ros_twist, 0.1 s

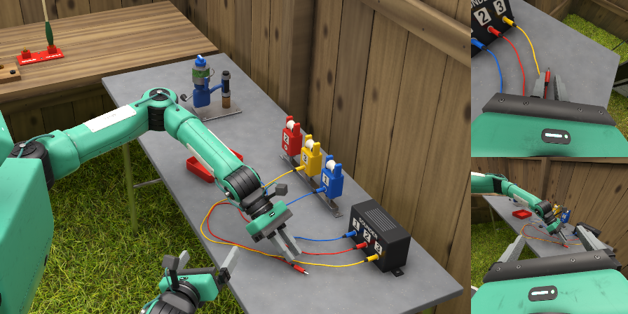R 536 -37 210, 31 95 -7, 89 -26 37, 110. L 721 151 45, 60 -48 -63, -62 -79 1, 19. Base. Camera 634 -1029 1153, -4 82 -57, 100 4 0

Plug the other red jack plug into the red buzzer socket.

right_twist: {linear: {x: 0.000, y: 0.000, z: 0.000}, angular: {x: 0.00, y: 0.00, z: 0.00}}
right_gripper: {position: 0.110}
left_twist: {linear: {x: 0.041, y: -0.022, z: -0.069}, angular: {x: 0.00, y: 0.00, z: 0.00}}
left_gripper: {position: 0.019}
cmd_vel: {linear: {x: 0.000, y: 0.000}, angular: {z: 0.00}}
